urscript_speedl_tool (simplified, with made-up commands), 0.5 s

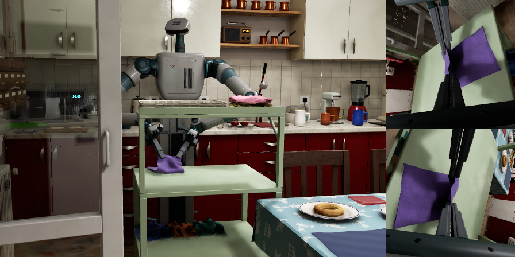R -162 425 2259, 44 71 -55, 27 -69 -68, 3. L -76 428 2292, -41 56 -72, -27 68 68, 2. Base. Camera 1301, 0 12 99, 100 -1 0

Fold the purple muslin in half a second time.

right: speedl(in_tool([0.002, -0.027, -0.009, -0.05, 0.00, -0.01]), a=5)
right: rq_move(253)
left: speedl(in_tool([0.007, 0.027, -0.005, 0.06, -0.01, 0.06]), a=5)
left: rq_move(255)
set_base([0.000, 0.000, 0.000])
